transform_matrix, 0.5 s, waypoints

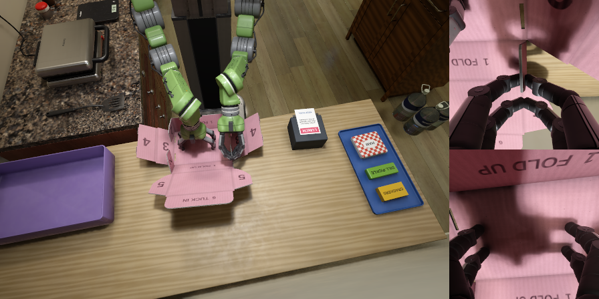R 532 -25 17, 1 0 -100, 3 100 0, 107, tips 18 -61 146, 18 62 146, -18 62 146, -18 -59 147. L 619 111 86, 68 -1 -73, 2 100 0, 0, tips 18 5 145, 18 -7 146, -18 -4 145, -18 5 145. Base. Camera 987 108 897, -43 -3 -90, 3 100 -4
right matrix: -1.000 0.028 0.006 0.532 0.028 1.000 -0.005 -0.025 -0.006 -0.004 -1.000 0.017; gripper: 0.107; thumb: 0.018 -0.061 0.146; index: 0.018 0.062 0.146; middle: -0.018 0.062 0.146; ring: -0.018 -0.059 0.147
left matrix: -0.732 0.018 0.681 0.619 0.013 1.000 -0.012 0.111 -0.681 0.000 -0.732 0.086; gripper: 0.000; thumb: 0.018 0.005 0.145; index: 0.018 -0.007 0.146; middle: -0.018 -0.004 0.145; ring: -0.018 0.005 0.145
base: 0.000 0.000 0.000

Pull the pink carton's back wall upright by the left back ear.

right matrix: -1.000 0.028 -0.002 0.530 0.028 0.999 -0.025 -0.027 0.001 -0.025 -1.000 0.005; gripper: 0.092; thumb: 0.018 -0.060 0.147; index: 0.018 0.056 0.148; middle: -0.018 0.058 0.147
left matrix: -0.746 -0.040 0.665 0.605 -0.030 0.999 0.026 0.111 -0.665 -0.001 -0.747 0.086; thumb: 0.018 -0.026 0.123; index: 0.018 0.036 0.111; middle: -0.018 0.037 0.111; ring: -0.018 -0.036 0.111
base: 0.000 0.000 -0.001
